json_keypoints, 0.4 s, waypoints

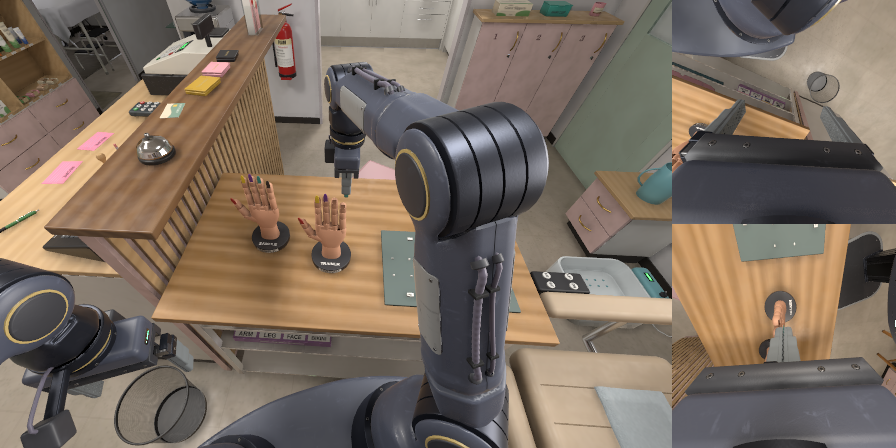R 504 -175 301, 0 0 -100, -95 33 0, 1. L 221 214 291, 0 0 -100, 0 100 0, 110. Camera 46 -20 737, 63 -18 -76, -27 -96 0
{"right": {"points": [504.3, -175.1, 420.7, 513.7, -178.5, 300.7, 494.2, -171.7, 300.8]}, "left": {"points": [221.0, 214.2, 411.5, 220.8, 279.3, 291.5, 220.8, 149.3, 291.4]}}

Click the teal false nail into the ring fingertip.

{"right": {"points": [523.0, -151.7, 418.8, 532.4, -154.5, 298.8, 513.5, -148.0, 298.8]}, "left": {"points": [221.2, 214.4, 411.5, 220.9, 279.4, 291.5, 220.9, 149.4, 291.5]}}
